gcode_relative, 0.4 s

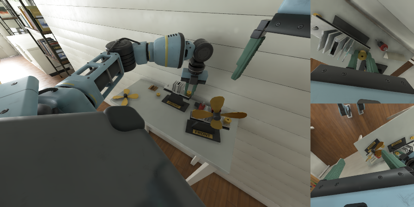R 427 55 1162, 0 0 -100, 0 100 0, 110. L 583 299 919, 0 0 -100, 60 -80 1, 24. Base. Head 53 45. Camera 177 64 1267, 43 56 -71, 80 -60 0

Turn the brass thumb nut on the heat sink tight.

T2 G91 G1 X0.2 Y-0.1 Z2.4 A0.0 B0.0 C-1.0 S14.0
